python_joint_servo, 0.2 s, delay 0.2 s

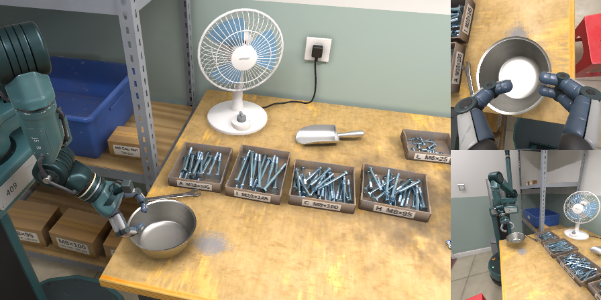R joints -79 122 48 137 -56 -46 99, 386 44 118, 64 21 -74, 11 -98 -18, 31, tips 0 -23 109, 10 22 110, -10 22 109. Torso joints 715. Camera 716 -532 802, -19 77 -61, 97 24 0
arm.servo_j([-1.384, 2.131, 0.842, 2.395, -0.978, -0.794, 1.732])
arm.gripper.move(0.031)
arm.move_thumb(0.000, -0.023, 0.109)
arm.move_index(0.010, 0.022, 0.110)
arm.move_middle(-0.010, 0.022, 0.109)
torso.move(0.715)

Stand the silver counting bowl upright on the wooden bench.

arm.servo_j([-1.161, 2.166, 1.062, 2.283, -1.159, -0.999, 1.672])
torso.move(0.716)
